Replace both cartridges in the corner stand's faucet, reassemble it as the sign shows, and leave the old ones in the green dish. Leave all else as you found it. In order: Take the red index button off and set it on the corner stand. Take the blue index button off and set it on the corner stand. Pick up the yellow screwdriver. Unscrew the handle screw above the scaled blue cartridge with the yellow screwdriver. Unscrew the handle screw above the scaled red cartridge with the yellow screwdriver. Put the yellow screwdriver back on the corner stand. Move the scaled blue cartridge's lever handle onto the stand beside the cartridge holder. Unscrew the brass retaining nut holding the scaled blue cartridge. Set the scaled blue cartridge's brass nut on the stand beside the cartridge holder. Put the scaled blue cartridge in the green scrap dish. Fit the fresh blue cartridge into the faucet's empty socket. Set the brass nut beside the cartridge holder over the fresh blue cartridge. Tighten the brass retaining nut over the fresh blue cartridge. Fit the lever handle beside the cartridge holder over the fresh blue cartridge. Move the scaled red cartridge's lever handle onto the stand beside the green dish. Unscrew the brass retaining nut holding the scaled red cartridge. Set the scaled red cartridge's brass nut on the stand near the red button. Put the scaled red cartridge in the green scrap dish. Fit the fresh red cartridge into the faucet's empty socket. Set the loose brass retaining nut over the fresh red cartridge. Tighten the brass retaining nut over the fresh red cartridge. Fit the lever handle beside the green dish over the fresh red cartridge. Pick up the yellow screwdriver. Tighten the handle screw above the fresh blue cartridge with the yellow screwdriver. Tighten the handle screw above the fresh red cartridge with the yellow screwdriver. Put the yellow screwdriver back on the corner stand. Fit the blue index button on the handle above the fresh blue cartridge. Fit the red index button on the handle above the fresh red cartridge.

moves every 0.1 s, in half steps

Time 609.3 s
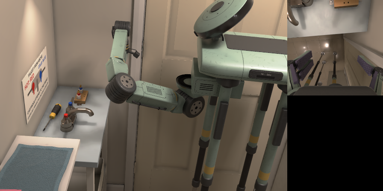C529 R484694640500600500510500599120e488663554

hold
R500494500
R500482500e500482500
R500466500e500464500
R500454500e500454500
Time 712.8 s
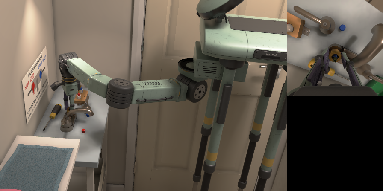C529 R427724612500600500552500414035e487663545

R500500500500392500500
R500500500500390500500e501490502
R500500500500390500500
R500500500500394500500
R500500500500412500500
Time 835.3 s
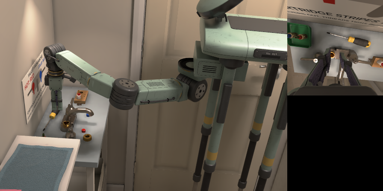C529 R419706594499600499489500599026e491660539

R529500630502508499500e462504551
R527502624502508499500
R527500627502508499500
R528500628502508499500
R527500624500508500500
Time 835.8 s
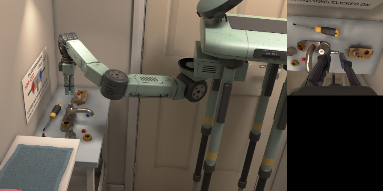C529 R426706629500600500497500600026e481660556

R526500620500508500500
R524502605500506500500
R517516572503504500500
R507528539
R502526514
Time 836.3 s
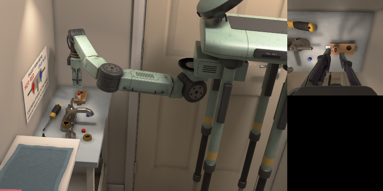C529 R431710649500600500501500600026e476661571

R501518504
hold
R499502498
hold
hold
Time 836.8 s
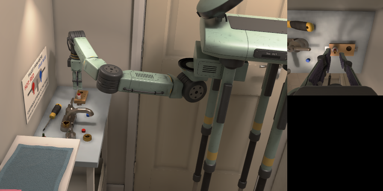C529 R431712649500600500501500600026e475662571

hold
R500524500
R500548500500502500500
R500548500
R500530500
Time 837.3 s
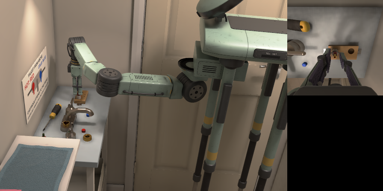C529 R431720649500600500502500600026e475666571

R500518500
R500510500
hold
hold
R500500500500500500474
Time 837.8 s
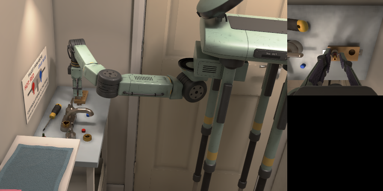C529 R431722650500600501502499600026e475667571

hold
hold
hold
hold
hold
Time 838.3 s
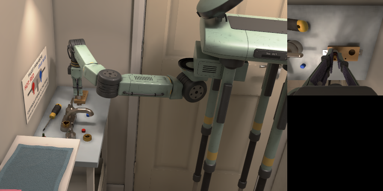C529 R431722650500600501502499600011e475667571

hold
hold
hold
hold
R500480500
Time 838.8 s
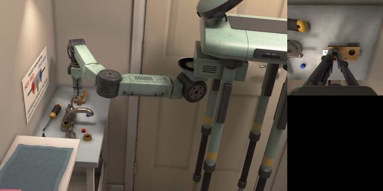C529 R431722650500600500502500600010e475667571

R500458500
R500428500
R499406496
R499408474
R498430449
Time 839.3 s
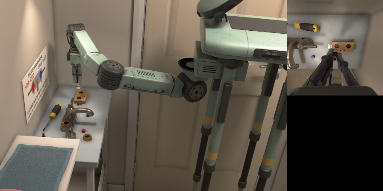C529 R431701646500600501502499600010e477657571

R493462414
R492488386
R492500373499500498500e543488411
R492500370e549480416
R493500375
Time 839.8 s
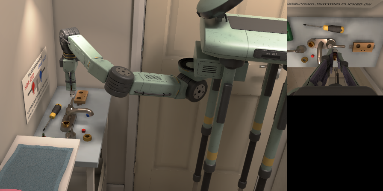C529 R428698614500600500502500600010e486653550

R492502373
R491506376
R492514386
R496534427
R498552470
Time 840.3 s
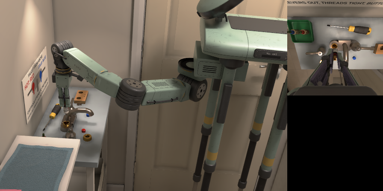C529 R427703587500600501502499600010e498657533

R499554496
R501546502
R500532500
R500518500
hold
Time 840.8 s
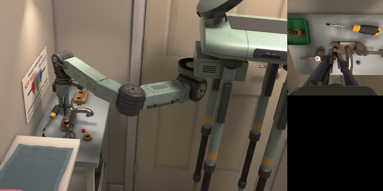C529 R427713587500600500502500600010e498662532

R500502500
R500500500
hold
hold
R500502500
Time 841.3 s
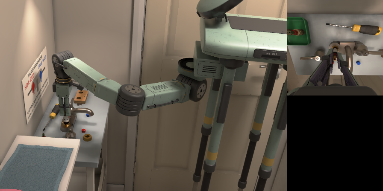C529 R427713587500600500502500600010e498662532

R498506501
R498510501
R498512501
R500512500
R500510500
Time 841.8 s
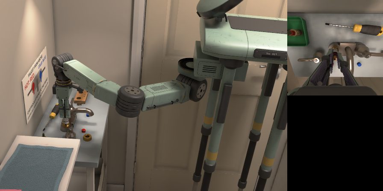C529 R427716587500600500502500600010e497664532

R500510500
R500510500
R500510500
R500514500
R500518500
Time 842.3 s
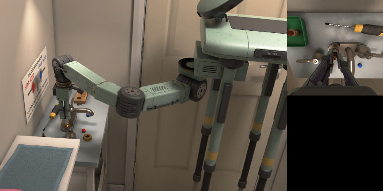C529 R427717587500600500502500600010e497664532

R499520498
R500520500
R500524500
R499528498
R499528498
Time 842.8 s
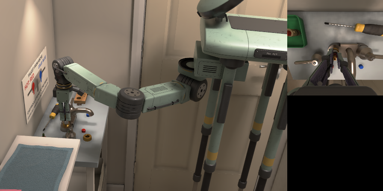C529 R427720587500600500502500600010e497666531

R500526500
R500526500
R500526500
R499526498
R500526500
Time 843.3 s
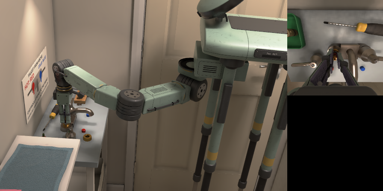C529 R427722587500600500502500600010e497667531

R500526500
R500532500
R499536498
R499538498
R497500500
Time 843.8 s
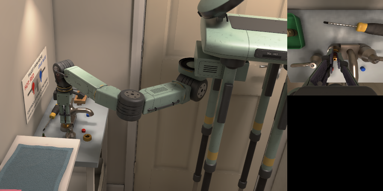C529 R427723587500600500502500600010e497667531

hold
hold
hold
hold
hold
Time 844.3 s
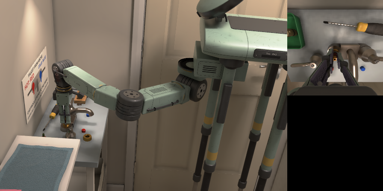C529 R427723587501600500502500600010e497667531

R500500500500500500500
hold
hold
hold
R500500500500500500516
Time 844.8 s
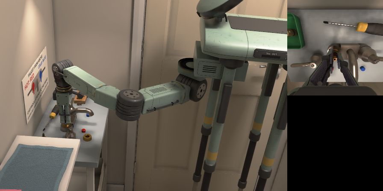C529 R427723587501600500502500600010e497667531

hold
hold
hold
hold
hold
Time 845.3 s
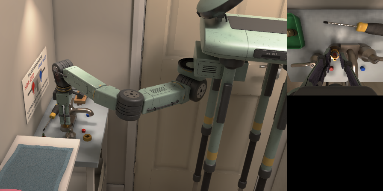C529 R427723587501600500502500600026e497667531

hold
hold
hold
hold
R500496500
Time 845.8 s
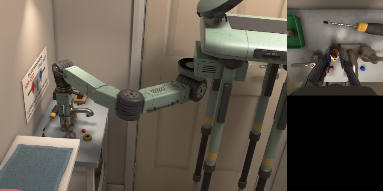C529 R427723587501600500502500600026e497667531

R500492500
R500494500500498503500
hold
R500500500500500500500
hold
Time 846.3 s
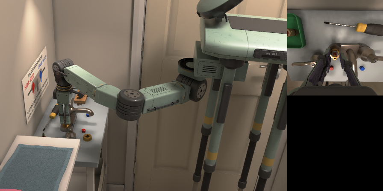C529 R427722587500600500501500600026e498666531

R500480500
R499442498
R509424492500488500522
R527430482500468500500
R550456466500442500500
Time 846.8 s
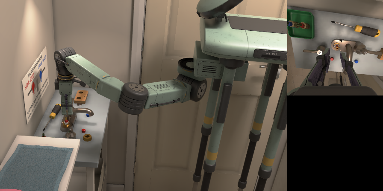C529 R431707584499600500485500599034e500659530

R571480450500416500500
R582498446500400500500
R582502446502400499500
R570516453502414499500
R547534468500446497500
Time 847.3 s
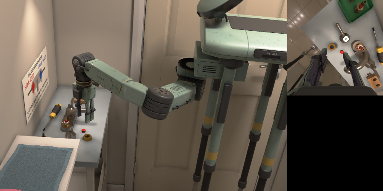C529 R451708571499600500416499555048e521654516

R524544485500472497500
R508542494
R502534499500498500500
R500522500
R500510500
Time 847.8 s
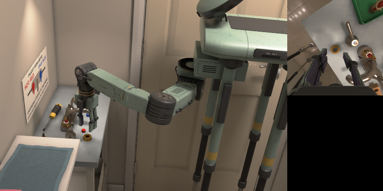C529 R453717569500600500412500548048e524658514

R500504500
hold
hold
hold
hold
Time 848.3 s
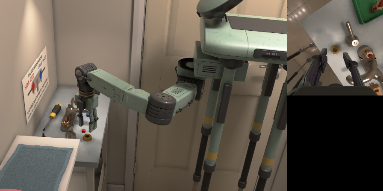C529 R453717569500600500412500548048e524658514

hold
R498502501
hold
R500502500
hold
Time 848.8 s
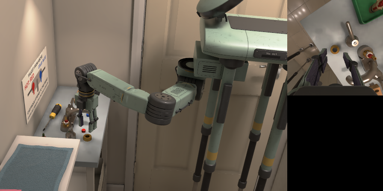C529 R453717569500600500412500548048e524659514

hold
R501536502
R501568502
R503564500
R501538502
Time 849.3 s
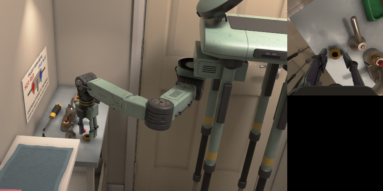C529 R453729569500600500412500548048e524663513

R501522502
R500512500
R499506498
hold
hold
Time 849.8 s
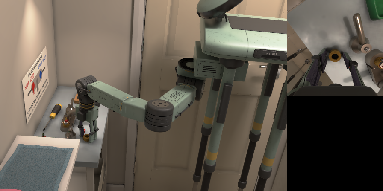C529 R453731570500600500412500548048e523665513

R500500500500500500482
hold
hold
hold
hold
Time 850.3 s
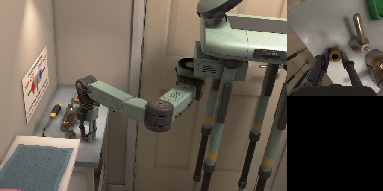C529 R453731570500600500412500548035e523665513

hold
hold
hold
R500458500
R498418501500498500500
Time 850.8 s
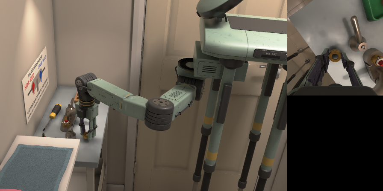C529 R453725570500600500412500548035e524664513

R487410509500484500500
R470430520500462500500
R442464539500432500500
R418488554500404500500
R409500559500392500500
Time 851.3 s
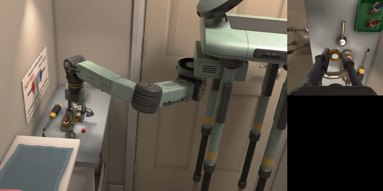C529 R438713579501600500400501490035e512653522

R415504557500398500500
R438514542500426503500
R464526523500458503500
R487524506500484503500
R497516500
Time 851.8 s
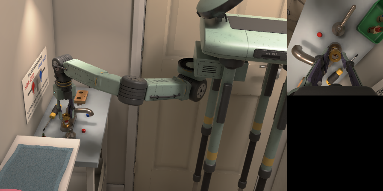C529 R427717587500600500416500446035e499653533

hold
R500502500
hold
hold
hold
